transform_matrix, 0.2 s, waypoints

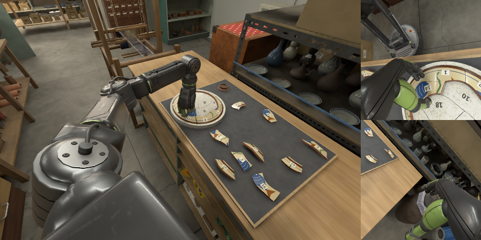R 334 -353 363, 0 0 -100, 100 0 0, 96, tips 15 -12 123, 21 106 124, 4 106 125, -13 107 122, -28 104 102. L 506 441 89, 47 8 -88, 84 28 47, 48, tips 15 -15 125, 24 -78 125, 6 -78 126, -10 -41 65, -21 -39 59. Base. Head 46 46. Camera 78 58 592, 49 50 -72, 71 -70 0
right matrix: 0.000 1.000 -0.002 0.334 1.000 0.000 0.001 -0.353 0.001 -0.002 -1.000 0.363; gripper: 0.096; thumb: 0.015 -0.012 0.123; index: 0.021 0.106 0.124; middle: 0.004 0.106 0.125; ring: -0.013 0.107 0.122; little: -0.028 0.104 0.102
left matrix: -0.285 0.837 0.468 0.506 0.956 0.281 0.079 0.441 -0.066 0.470 -0.880 0.089; gripper: 0.048; thumb: 0.015 -0.015 0.125; index: 0.024 -0.078 0.125; middle: 0.006 -0.078 0.126; ring: -0.010 -0.041 0.065; little: -0.021 -0.039 0.059
base: 0.000 0.000 0.000
head: 0.795 0.800

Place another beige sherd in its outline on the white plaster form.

left matrix: -0.286 0.836 0.468 0.496 0.956 0.282 0.079 0.438 -0.066 0.470 -0.880 0.103; thumb: 0.015 -0.014 0.125; middle: 0.006 -0.079 0.125; ring: -0.010 -0.041 0.066
head: 0.793 0.800
